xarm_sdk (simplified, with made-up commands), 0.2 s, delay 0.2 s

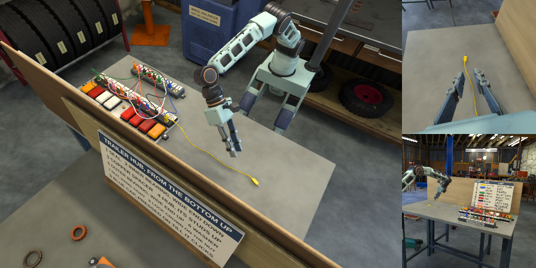R 694 65 118, 19 62 -76, 98 -3 22, 28. Base. Camera 1153 202 836, -50 -31 -81, -56 83 3
arm.set_servo_cartesian([694.4, 65.1, 118.5, 163.9, -37.6, 98.3])
arm.set_gripper_position(171)
base.move(0.0, 0.0, 0.0)

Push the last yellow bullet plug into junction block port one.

arm.set_servo_cartesian([700.4, 110.7, 79.9, 173.4, -48.3, 81.5])
base.move(0.0, -0.2, 0.0)
